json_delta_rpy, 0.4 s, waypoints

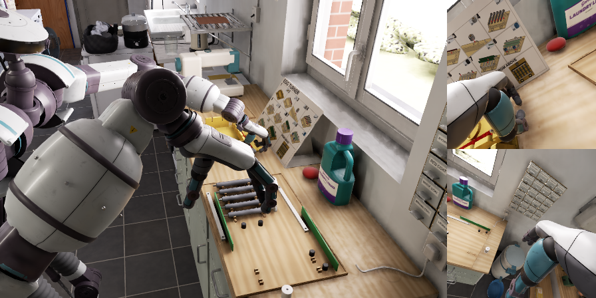R 621 -424 480, 0 0 -100, 100 0 0, 119, tips 21 -14 152, 30 130 154, 6 130 155. L 815 484 16, 0 0 -100, -97 -23 0, 3, tips 24 -41 133, 27 -75 135, 9 -55 92. Base. Camera 587 -962 922, 4 85 -52, 100 -4 1

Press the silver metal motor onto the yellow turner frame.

{"right": {"position": {"x": -0.3, "y": 0.0, "z": -0.3}, "thumb": {"thumb_x": -0.1, "thumb_y": 0.1, "thumb_z": 0.0}, "index": {"index_x": 0.0, "index_y": -0.1, "index_z": 0.0}, "middle": {"middle_x": -0.1, "middle_y": 0.0, "middle_z": 0.0}}, "left": {"position": {"x": -9.9, "y": 37.8, "z": -0.9}, "rotation": {"roll": 0.1, "pitch": 0.3, "yaw": 27.3}, "thumb": {"thumb_x": -0.1, "thumb_y": -0.2, "thumb_z": 0.0}, "index": {"index_x": -0.1, "index_y": 0.0, "index_z": -0.1}, "middle": {"middle_x": 0.0, "middle_y": -0.1, "middle_z": 0.2}}, "base": {"forward": 0.2, "left": -0.1, "turn_left": 0.0}}
